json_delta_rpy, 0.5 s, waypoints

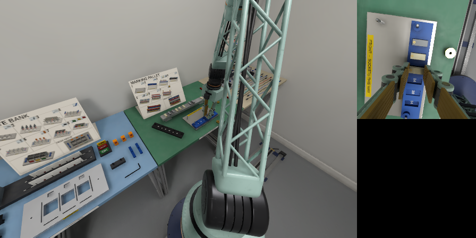R 473 -424 61, -1 0 -100, -100 -3 1, 33. Camera 45 162 717, 56 -41 -71, -59 -81 0

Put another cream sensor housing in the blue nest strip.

{"arm": {"position": {"x": 0.1, "y": 0.0, "z": -1.7}, "rotation": {"roll": 0.3, "pitch": -0.4, "yaw": 0.5}, "grip": 0.15}}
